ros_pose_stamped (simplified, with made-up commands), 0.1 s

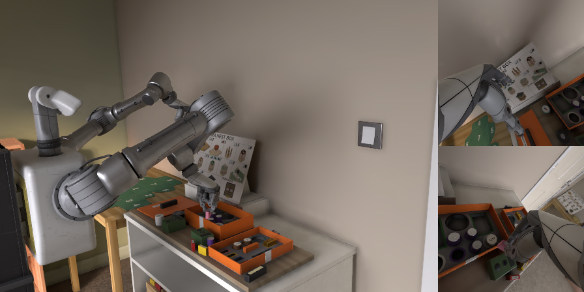R 555 -76 139, -2 5 -100, 58 -81 -5, 1, tips 17 38 133, 17 60 135, 7 49 68, -11 47 60. L 648 188 388, 0 0 -100, -100 0 0, 104, tips 9 10 133, 25 -112 135, 6 -113 135, -11 -113 131. Base. Camera -212 -1167 665, 59 78 -21, 79 -61 -4
right_pose: {position: {x: 0.5552, y: -0.0758, z: 0.1392}, orientation: {x: -0.951, y: -0.307, z: 0.002, w: 0.026}}
right_gripper: {position: 0.0008}
right_thumb: {thumb_x: 0.0165, thumb_y: 0.0378, thumb_z: 0.1334}
right_index: {index_x: 0.0174, index_y: 0.0604, index_z: 0.1351}
right_middle: {middle_x: 0.0068, middle_y: 0.0490, middle_z: 0.0676}
right_ring: {ring_x: -0.0115, ring_y: 0.0469, ring_z: 0.0600}
left_pose: {position: {x: 0.6481, y: 0.1876, z: 0.3882}, orientation: {x: 0.707, y: -0.707, z: 0.000, w: 0.001}}
left_gripper: {position: 0.1037}
left_thumb: {thumb_x: 0.0088, thumb_y: 0.0100, thumb_z: 0.1331}
left_index: {index_x: 0.0249, index_y: -0.1125, index_z: 0.1348}
left_middle: {middle_x: 0.0065, middle_y: -0.1126, middle_z: 0.1353}
left_ring: {ring_x: -0.0113, ring_y: -0.1133, ring_z: 0.1313}
base: {forward: 0.0000, left: 0.0000, turn_left: 0.000}

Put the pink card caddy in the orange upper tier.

right_pose: {position: {x: 0.5383, y: -0.1299, z: 0.1344}, orientation: {x: -0.981, y: -0.193, z: 0.004, w: 0.026}}
right_gripper: {position: 0.0002}
right_thumb: {thumb_x: 0.0172, thumb_y: 0.0495, thumb_z: 0.1291}
right_index: {index_x: 0.0194, index_y: 0.0486, index_z: 0.1309}
right_middle: {middle_x: 0.0068, middle_y: 0.0490, middle_z: 0.0674}
right_ring: {ring_x: -0.0115, ring_y: 0.0470, ring_z: 0.0601}
left_pose: {position: {x: 0.6480, y: 0.1875, z: 0.3887}, orientation: {x: 0.707, y: -0.707, z: -0.001, w: 0.001}}
base: {forward: -0.0001, left: 0.0001, turn_left: 0.000}
